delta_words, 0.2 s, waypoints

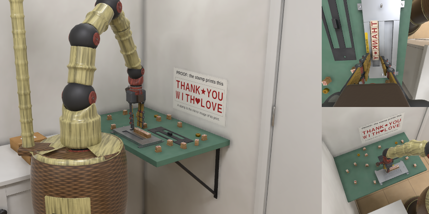R -122 667 1996, 0 100 0, -80 0 -60, 34. Camera 723, 0 28 96, 100 -1 0

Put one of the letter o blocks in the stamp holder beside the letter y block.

R right 19 up 16 near 10 ccw 3
